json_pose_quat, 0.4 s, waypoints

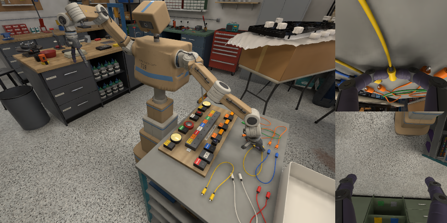R 430 -291 1222, 2 0 -100, 0 100 0, 126, tips 0 -74 146, 0 74 147. L 63 795 829, -48 23 -85, -43 -90 0, 9, tips 0 14 128, 0 -11 128. Base. Camera 868 715 1551, -65 -47 -60, -59 81 0
{"right": {"position": [0.430, -0.291, 1.222], "rotation": [0.011, 0.001, 1.000, -0.001], "gripper": 0.126, "thumb": [0.000, -0.074, 0.146], "index": [0.000, 0.074, 0.147]}, "left": {"position": [0.063, 0.795, 0.829], "rotation": [0.060, -0.937, 0.210, 0.271], "gripper": 0.009, "thumb": [0.000, 0.014, 0.128], "index": [0.000, -0.011, 0.128]}, "base": [0.000, 0.000, 0.000]}

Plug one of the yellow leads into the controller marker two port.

{"right": {"position": [0.430, -0.290, 1.223], "rotation": [0.011, 0.001, 1.000, 0.000]}, "left": {"position": [0.063, 0.796, 0.860], "rotation": [0.061, -0.938, 0.211, 0.270], "gripper": 0.000, "thumb": [0.000, -0.002, 0.118], "index": [0.000, 0.012, 0.114]}}
